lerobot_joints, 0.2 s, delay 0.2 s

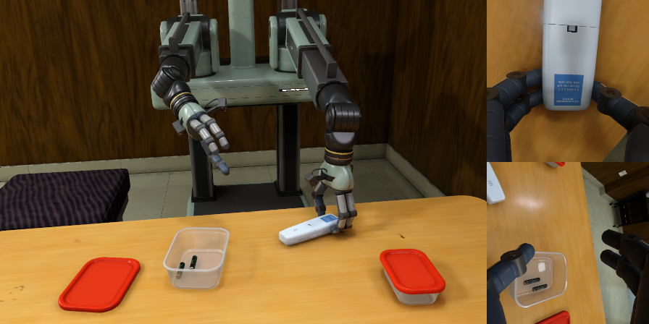R joints 5 82 29 53 -40 -43, 675 -97 200, 74 45 -49, 59 -10 80, 70, tips 0 -44 145, 12 43 147, -12 43 146. L joints -1 78 189 5 -78 25, 645 141 18, -1 -8 -100, -91 -42 4, 41, tips 0 29 144, 12 -30 146, -12 -29 146. Torso joints 421. Camera 1558 -99 536, -93 5 -37, 7 100 -4
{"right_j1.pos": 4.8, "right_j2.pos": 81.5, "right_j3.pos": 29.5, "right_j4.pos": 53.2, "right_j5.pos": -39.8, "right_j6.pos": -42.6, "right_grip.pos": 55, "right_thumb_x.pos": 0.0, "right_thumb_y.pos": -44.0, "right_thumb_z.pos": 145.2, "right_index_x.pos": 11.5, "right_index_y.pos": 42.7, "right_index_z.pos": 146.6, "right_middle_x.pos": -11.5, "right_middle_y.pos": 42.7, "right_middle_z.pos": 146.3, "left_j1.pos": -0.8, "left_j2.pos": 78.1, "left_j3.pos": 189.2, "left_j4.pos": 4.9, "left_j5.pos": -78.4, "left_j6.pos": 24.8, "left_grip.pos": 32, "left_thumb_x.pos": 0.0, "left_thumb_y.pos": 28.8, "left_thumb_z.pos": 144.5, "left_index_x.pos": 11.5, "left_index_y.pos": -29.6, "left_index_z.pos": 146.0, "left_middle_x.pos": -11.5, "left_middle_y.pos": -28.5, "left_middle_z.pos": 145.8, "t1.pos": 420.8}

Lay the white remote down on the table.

{"right_j1.pos": 4.8, "right_j2.pos": 81.5, "right_j3.pos": 29.4, "right_j4.pos": 53.3, "right_j5.pos": -39.8, "right_j6.pos": -42.7, "right_grip.pos": 55, "right_thumb_x.pos": 0.0, "right_thumb_y.pos": -43.6, "right_thumb_z.pos": 145.2, "right_index_x.pos": 11.5, "right_index_y.pos": 43.4, "right_index_z.pos": 146.3, "right_middle_x.pos": -11.5, "right_middle_y.pos": 43.1, "right_middle_z.pos": 146.3, "left_j1.pos": -0.8, "left_j2.pos": 78.1, "left_j3.pos": 188.5, "left_j4.pos": 5.0, "left_j5.pos": -78.4, "left_j6.pos": 24.8, "left_grip.pos": 16, "left_thumb_x.pos": 0.0, "left_thumb_y.pos": 27.9, "left_thumb_z.pos": 144.5, "left_index_x.pos": 11.5, "left_index_y.pos": -28.5, "left_index_z.pos": 146.0, "left_middle_x.pos": -11.5, "left_middle_y.pos": -28.3, "left_middle_z.pos": 146.5, "t1.pos": 420.7}
